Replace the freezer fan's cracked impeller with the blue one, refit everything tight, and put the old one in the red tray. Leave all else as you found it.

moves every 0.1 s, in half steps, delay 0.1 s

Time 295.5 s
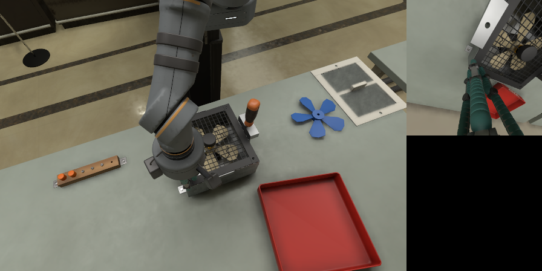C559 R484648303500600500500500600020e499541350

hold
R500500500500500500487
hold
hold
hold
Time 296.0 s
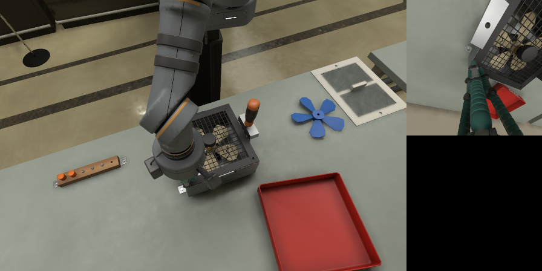C559 R484648303500600500500500600009e499541350

hold
R499500501500500500497
R499500501500500500497
hold
hold
hold
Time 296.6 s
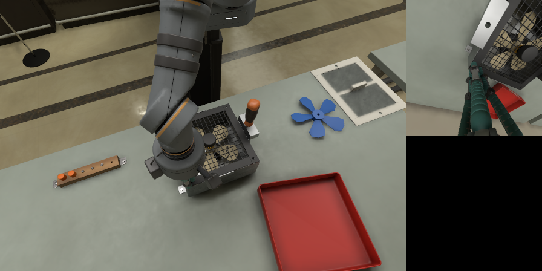C559 R485648303500600500499500600007e499541350

R499500501500484500500
R499500501500464500500
R499500501500434500500
R499500501501410501500
R499500501501394501500e500498497
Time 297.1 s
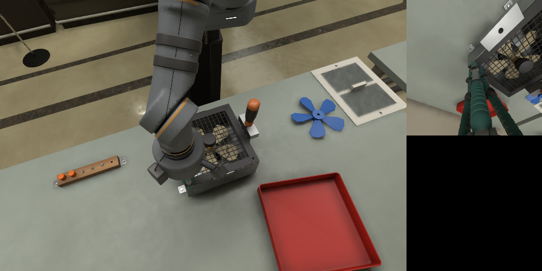C559 R485648303500600500457500590008e498540350

R499500501500386500500
R499500501500384500500
R500500500500384500500
R500500500500384500500
R500500500500386500500
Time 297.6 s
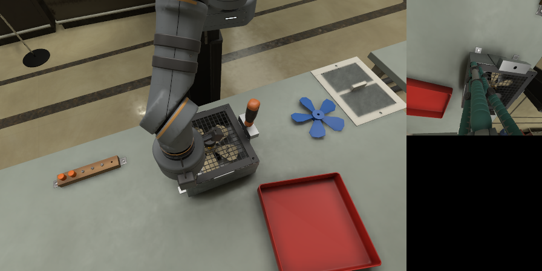C559 R484648303500600500400500506007e497538348

R500500500499386501500
R500500500500386500500
R500500500501384501500
R499500499500386500500
R500500500500386500500e497496497
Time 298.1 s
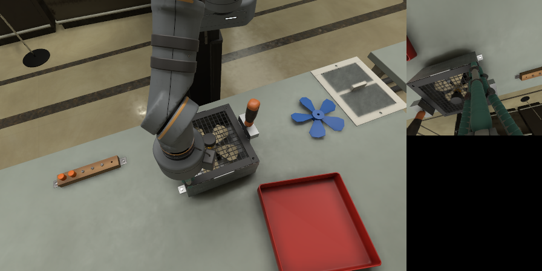C559 R484648303500600500446500416007e495535347

R500500500500386500500
R500500500500384500500
R499498501500386500500
R500494500500396500500
R500484500500408500500
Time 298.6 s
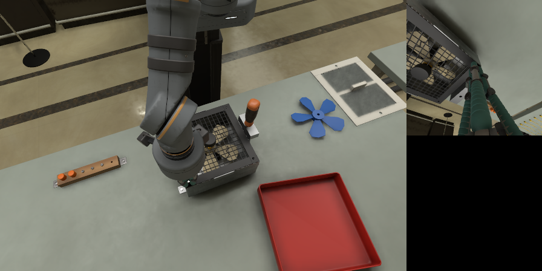C559 R484647303500600500544500410007e494533345

R496462502500432500500
R489442503500462500500
R468434513500504500500
R443438523500544500500
R413458530500578500500
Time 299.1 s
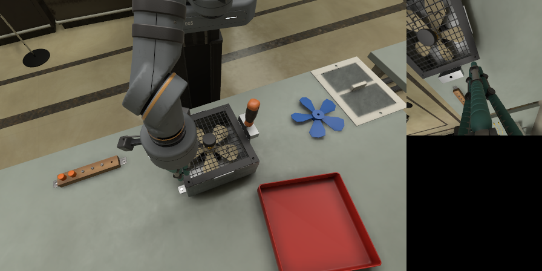C559 R478633306500600499560499420007e490524352

R395484538501598499500e448496525
R385506542501606499500
R386520541501606501500
R389534541501604501500
R392546538500602500500
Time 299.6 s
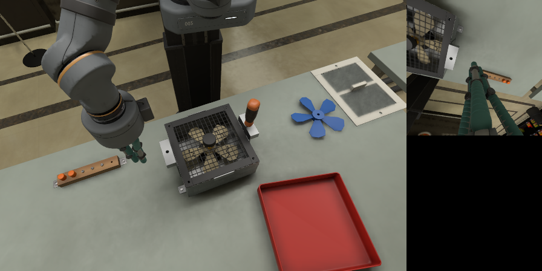C559 R449635317500600500470500405007e474525356

R395554538500600500500
R399558536501596501500
R410562533501584501500
R427564527499570501500
R454556517499546501500
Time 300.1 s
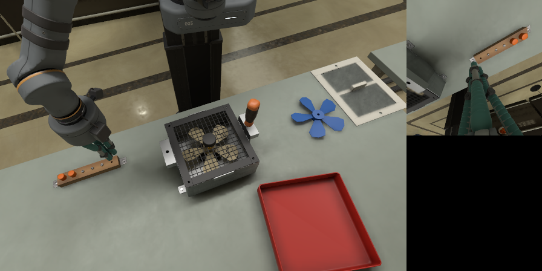C559 R424651326501600500410501457007e454537356

R478540509499522501500
R493520502500508503500
R499506499
hold
hold
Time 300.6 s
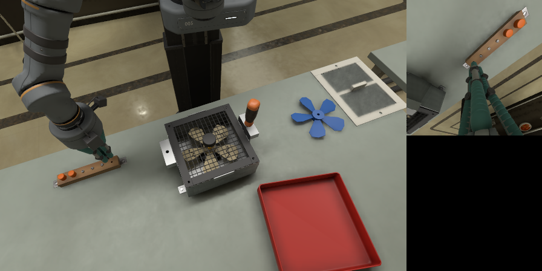C559 R421656327500600500406500467007e452541356

hold
R500506500
R500512500
R500518500
R501520499499500499500
R501516499
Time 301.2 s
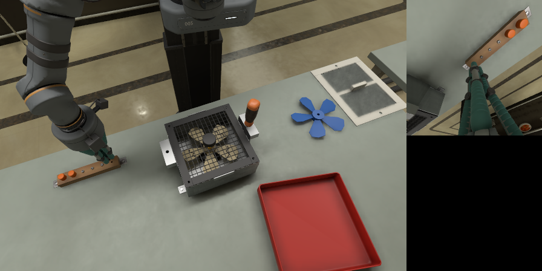C559 R421660327500600500406500467007e451544355

R500510500
hold
hold
R500500500
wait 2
R500504500
R500506500
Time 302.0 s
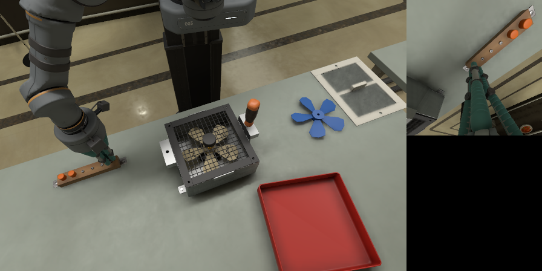C559 R421661327500600500406500467007e450545355

R500508500
R500508500501498501500
hold
hold
hold
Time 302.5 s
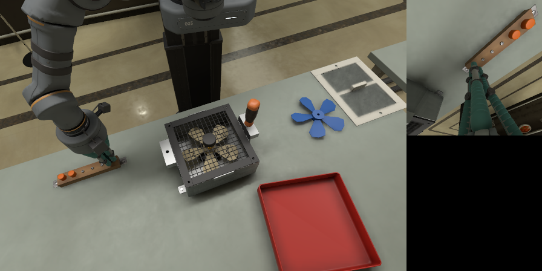C559 R421663327500600500406500466007e450546354

R500504500
R500508500
R500510500
R500508500
R500506500
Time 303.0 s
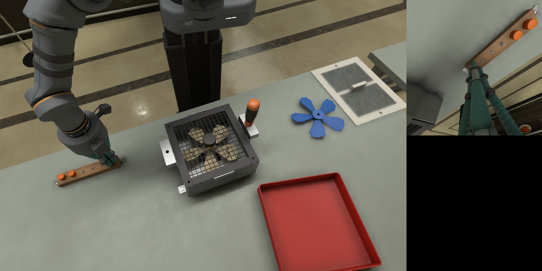C559 R421665327500600500406500466007e450547354

hold
hold
hold
R500500500500500500512
hold
hold
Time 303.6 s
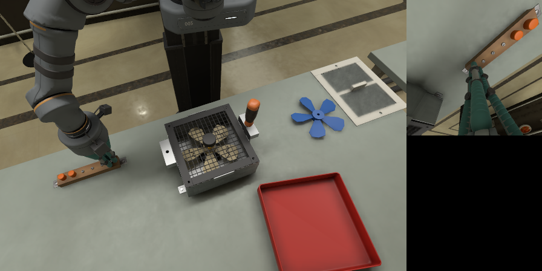C559 R421665327500600500406500466012e450547354

hold
hold
hold
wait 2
R500486500500500500540
R503466500
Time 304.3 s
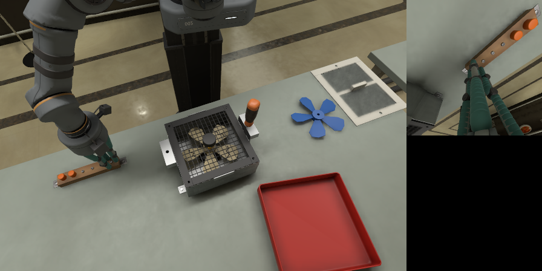C559 R421665327500600500406500466019e450547354

R513436501500496500500e530458518
R528416502500488500500e544440523
R551406504500480500500
R574410507500472500500
R591422509501466499500
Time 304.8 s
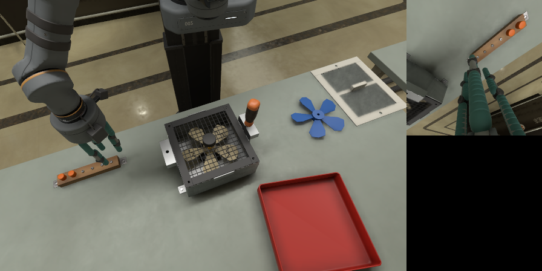C559 R429645328500600499410499457054e463530360

R603436510503462500500
R615460510503458500500
R622480511501454499500
R625492511501452499500
R625496511501452499500
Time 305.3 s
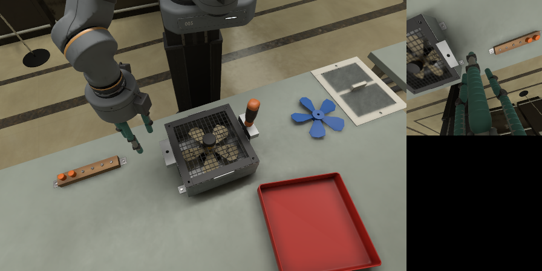C559 R458633330499600499433499426060e485518367

R628500511501454499500
R625502511501454499500
R616506512501456499500
R605510509501460499500
R575514508501472499500
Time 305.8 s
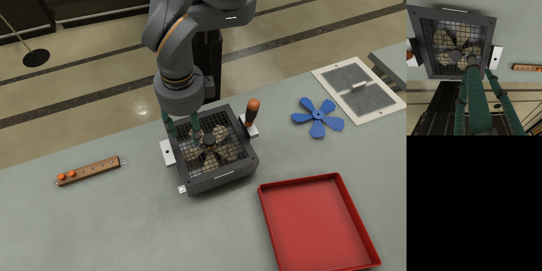C559 R490634333499600500469500405060e504515370

R545514505501484499500
R518510501500494497500
R504502498499498499500
hold
hold
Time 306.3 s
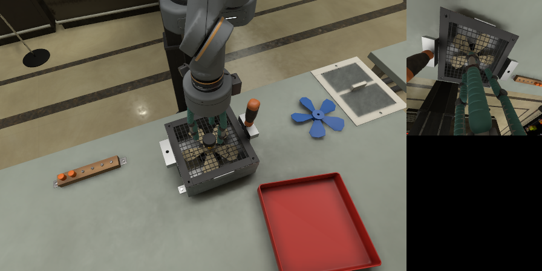C559 R499636334500600500480500402060e508516369

hold
hold
R499508501
R499514501
R501526501
